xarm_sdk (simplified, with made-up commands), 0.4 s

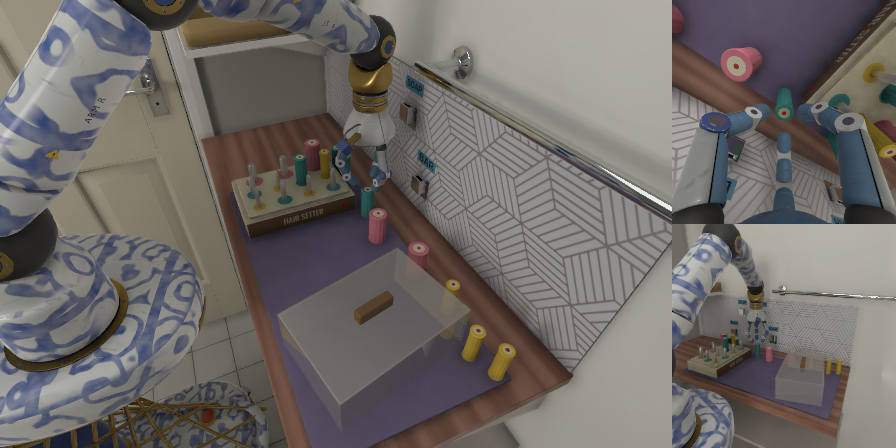R 539 253 98, 0 0 -100, -41 91 0, 36, tips 0 -26 147, 22 13 146, -22 13 147. Base. Camera 430 -358 523, 5 75 -66, 99 -10 -3
arm.set_servo_cartesian([538.7, 252.7, 98.1, -180.0, 0.1, -155.9])
arm.set_gripper_position(214)
arm.move_thumb(0.0, -26.0, 146.6)
arm.move_index(22.5, 12.9, 146.2)
arm.move_middle(-22.3, 13.0, 146.6)
base.move(0.0, 0.0, 0.0)

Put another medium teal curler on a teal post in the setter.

arm.set_servo_cartesian([538.0, 252.7, 92.4, -180.0, 0.1, -155.9])
arm.move_thumb(0.0, -25.4, 146.8)
arm.move_index(22.2, 12.4, 147.0)
arm.move_middle(-22.3, 13.1, 147.1)
base.move(0.0, 0.1, 0.0)
